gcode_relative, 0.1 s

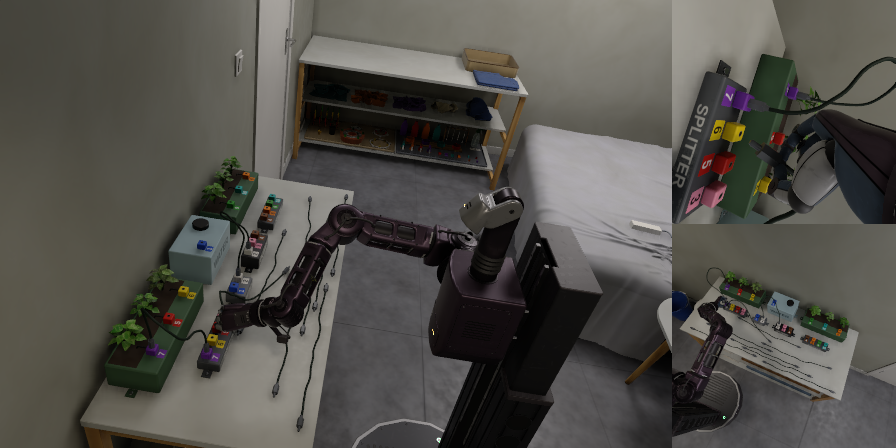R 641 12 120, 54 -65 -54, 77 64 0, 0, tips 15 28 90, 17 43 92, 5 38 53, -9 35 47, -18 35 43. Base. Camera 371 905 1075, 2 -82 -57, -99 -11 12

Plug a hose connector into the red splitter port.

G91 G1 X5.5 Y-6.0 Z-1.6 A-2.8 B-2.4 C1.8 S0.0
